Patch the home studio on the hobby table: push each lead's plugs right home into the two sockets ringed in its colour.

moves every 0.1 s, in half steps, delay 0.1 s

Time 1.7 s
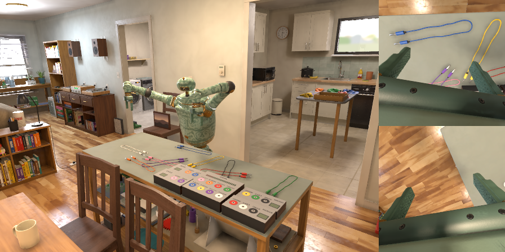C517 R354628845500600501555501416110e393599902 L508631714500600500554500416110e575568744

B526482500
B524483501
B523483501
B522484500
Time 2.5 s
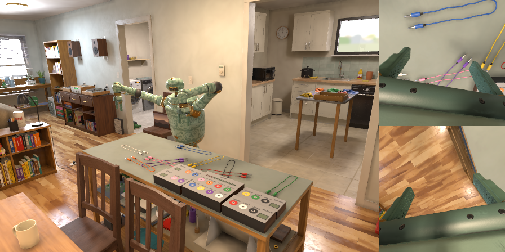C517 R330628846500600501555501416110e368599903 L484631715500600500554500416110e551568745

B510493500
B507495501
B504497501
hold
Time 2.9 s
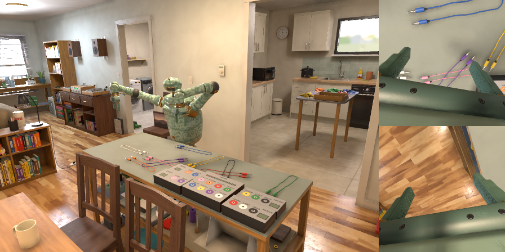C517 R325629846500600501555501416110e363599903 L479631716500600500554500416110e545568746

hold
R502498501500498500460
R500498500497492501460
R501500498492486502460
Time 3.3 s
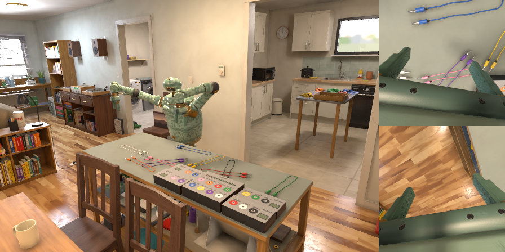C517 R325628846500600500556501417093e362599903 L479631716500600500554500416110e545568746

R502500497488478504460
R502498494483470504460
R503498492481468504488
R504500493478470505500
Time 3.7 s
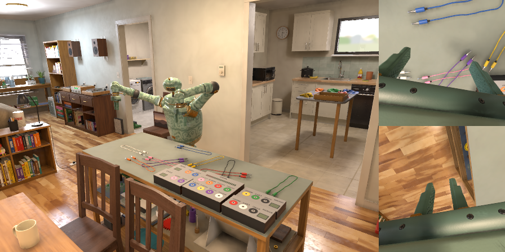C517 R325628845498599490570494429027e362602906 L479631716500600500554500416110e545568746

R505500492478470505500
R507498490476472504500
R508498488475472503500
R508498488475474503500
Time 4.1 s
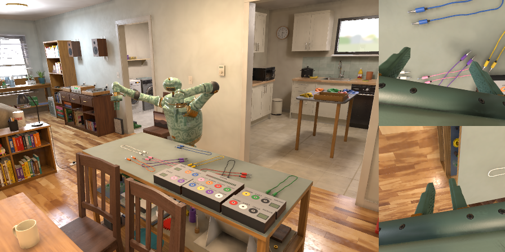C517 R326628843499596473584486448027e363607911 L479631716500600500554500416110e545568746

R510498488473476501500
R510498488471476500500
R510498488469478499500
R511498486468480498500
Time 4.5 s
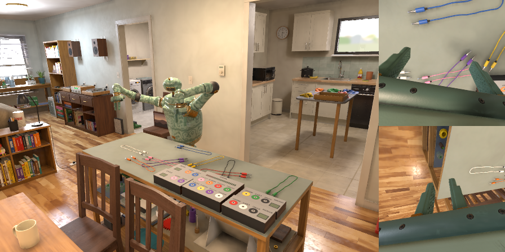C517 R328628840505589454592478469027e364612916 L479631716500600500554500416110e545568746

R511498486468482498500
R511496486466482497500
R513494484464484496500
R513496484466488494500
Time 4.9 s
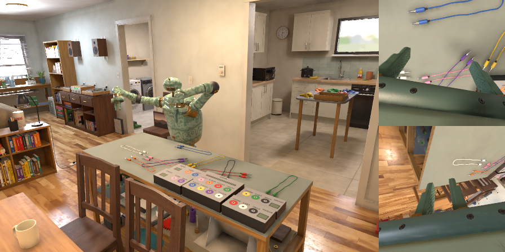C517 R330628836514574435595471488027e366618921 L479631716500600500554500416110e545568746

R513496487465490492500
R514494485465492492500
R514494485463494491500
R514494485464496489500
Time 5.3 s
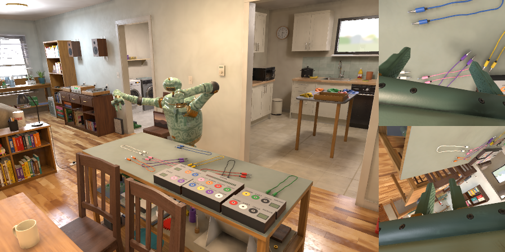C517 R333627833523554419594465503027e368624925 L479631716500600500554500416110e545568746

R511492486465498487500
R511492486464500486500
R514494485465502484500
R514494485466506483500
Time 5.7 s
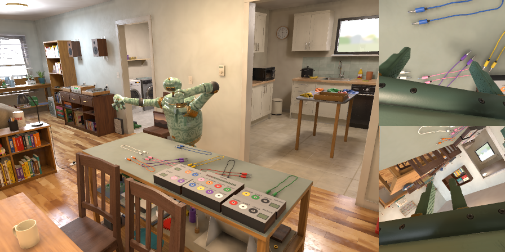C517 R336626830527528408590459514027e371629928 L479631716500600500554500416110e545568746

R511494486469508482500
R510494488470510480500
R509494487472514477500
R509494487475516476500
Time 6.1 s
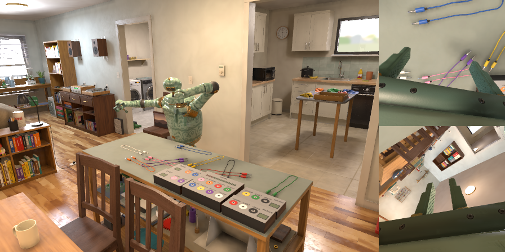C517 R338625826522502403585451518027e374633932 L479631716500600500554500416110e545568746

R509494487476518478500e515504517
R509496487479520477500
R506496487482522476500
R505498489486522474500
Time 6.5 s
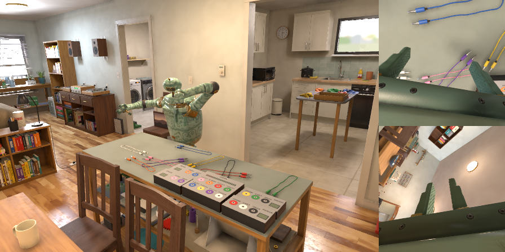C517 R339625823507484402578439516027e378634936 L479631716500600500554500416110e545568746

R505500489489524474500
R504500486491526473500
R504502486496528473500
R505506489499528476500
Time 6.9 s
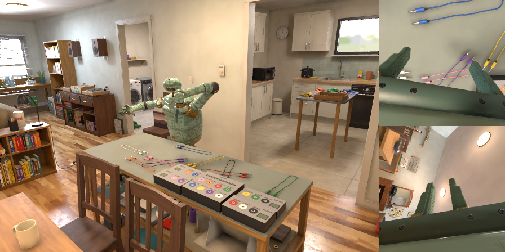C517 R340625820484477404567426507027e381638938 L479631716500600500554500416110e545568746

R504508491504528476500
R503508492508528477500e522594466
R503508492512528477500e513578458
R503510492514528478500e500560452
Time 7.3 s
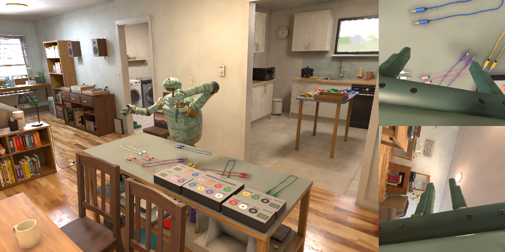C517 R341627818462486409552415491027e386656934 L479631716500600499554500416110e545568746

R503510492517528480500
R503512492522526481500
R504512493524524482500
R504512493527524484500
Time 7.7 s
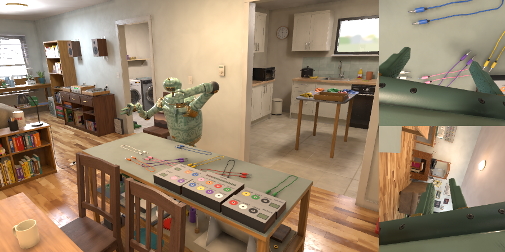C517 R342629816444505418535411471027e383665924 L479631716500600499554500416110e545568746

R506512494529522485500
R506512494530520486500
R505514496534518488500
R507512497535516490500
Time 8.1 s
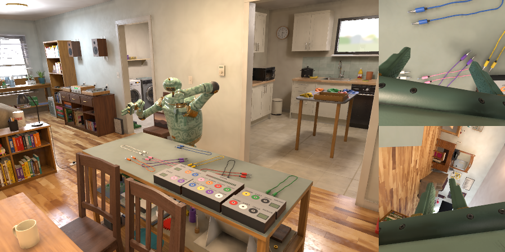C517 R344632814433528431520417448027e373661911 L479631716500600499554499416110e545568746

R507512497534512491500
R506510499536510492500
R507510500538510493500
R507508500538508496500
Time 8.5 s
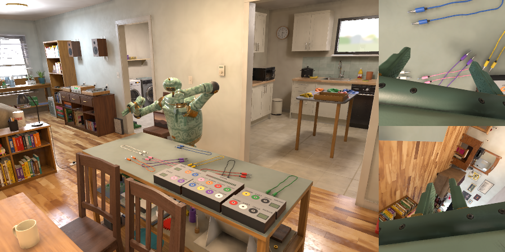C517 R346634814430548447509433427027e364653898 L479631716500600499554499416110e545568746

R507506497537504498500
R507506500537502498500e476418482
R507506500537500498500e479402491
R506504502539498499500e485400493
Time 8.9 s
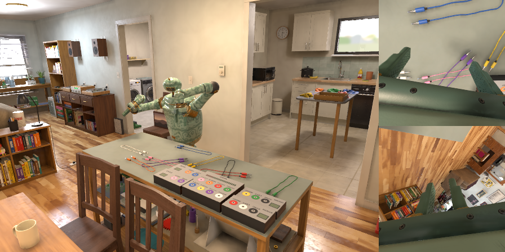C517 R347635813429561465506456411027e358639891 L479631716500600499554499416110e545568746

R506504502539496499500e492410487
R506504502536494500500e498420484
R505502503535492501500
R505500503534492503500e504442483
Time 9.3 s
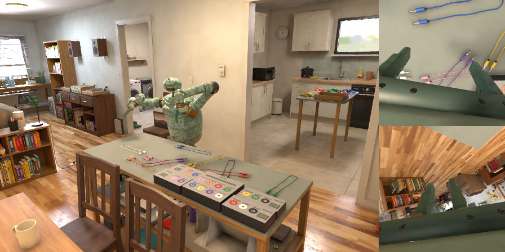C517 R348636814430569481509482402027e356619888 L479631716500600500554500416110e545568746

R503500502525492502500
R502500501516494501500e504472493
R502500501510496499500
hold
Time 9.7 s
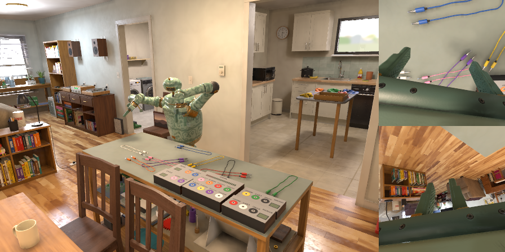C517 R348637814430570490514500401027e357610885 L479631716500600499554500416110e545568746

R502500501500500500500
hold
hold
L501498498
L502500494501500503500
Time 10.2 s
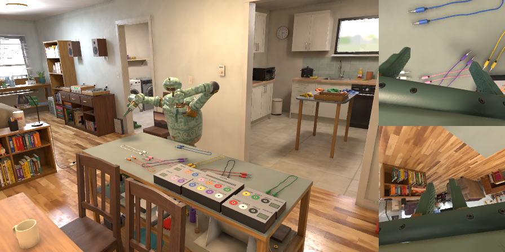C517 R348637814430571490514500401027e357609885 L479631716500600500554500416110e545568746

L502502489503500507500e512520489
L504502483503500509500e518530483
L504506476505500510500e521538478
L504510472506500513500e523546472
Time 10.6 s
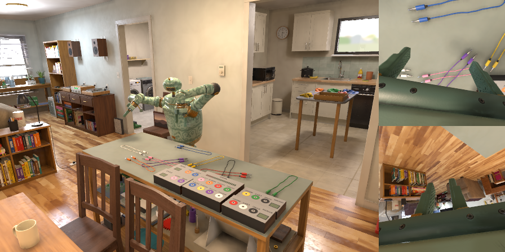C517 R348637814430571490514500401027e357609885 L480631713496600501554503416110e547572744

R500498500 L502514468507500514500e523556467
L500520464506502516500e521566461
L494528461508504517500e515576455
L488534459511506516500e507584449
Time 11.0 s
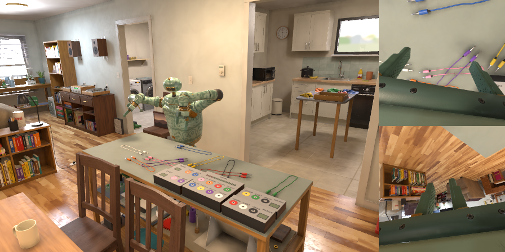C517 R348636814430571490514500401027e357609885 L480634706485599507553514416110e552584736

L478540460512508515500e493590445
L466544464512512515500e479590444
L453548470512518515500e468590443
L443548475511524512500e450588441
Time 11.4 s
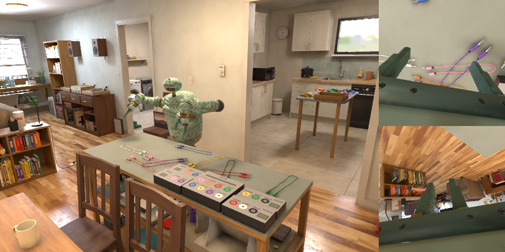C517 R348637814430571490514500401027e357609885 L475643697473595517545528415110e551603725

L427546481510528511500e430582438
L411542490506532509500e412574441
L398536499502538504500e398558448
L390526505496542502500e382538454
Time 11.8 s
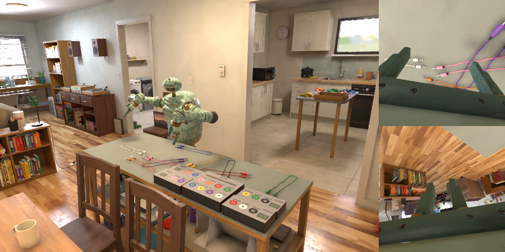C517 R348636814430571490514500401027e357609885 L460653693471591531524538411110e536621712

L379510510493544500500e365522462
L378500519488546497500e363502476
L384498528482546491500e360484488
L391504532476548485500e360474502
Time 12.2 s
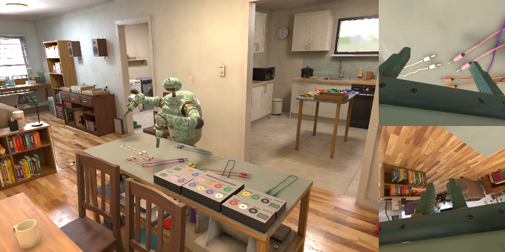C517 R348636814430571490514500401027e357609885 L434657695483592535493535406110e507626704

L402514537474548478500e362468515
L417520537472548473500e372464529
L433520538472544470500e380462539
L442516541473538468500e390462548
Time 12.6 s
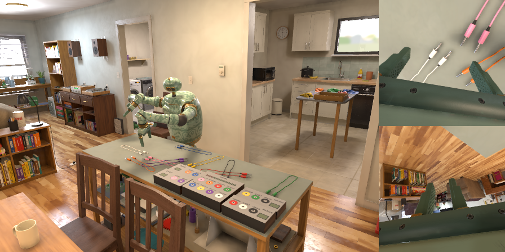C517 R348637814430571490514500401027e357609885 L413660702509598520463522410110e477619707

L454510542473534468500e400462555
L462504537472528470500e412464559
L467492529472522473500e423464564
L471484522472520477500e431468563
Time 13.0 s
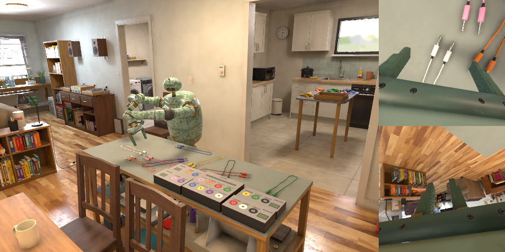C517 R348636814430571490514500401027e357609885 L402662711534594495445516418110e455611719

L474476514473518480500e446470561
L479472510473514483500e453474558
L480468509475512486500e461478553
L481468507476510489500e468482549
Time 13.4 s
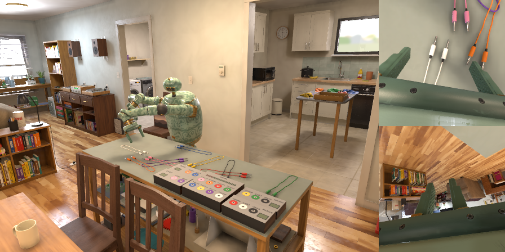C517 R348636814430571490514500401027e357609885 L396658714547584471437509423110e442605732

L486472507478508493500e478482538
L490474505484506495500e483486530
L493480503491504496500e488490523
L494488501494502498500e493496515
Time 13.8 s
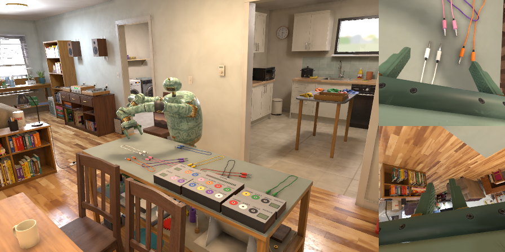C517 R348637814430571490514500401027e357609885 L392652716550575456432502426110e437601741

L499494502
hold
hold
hold
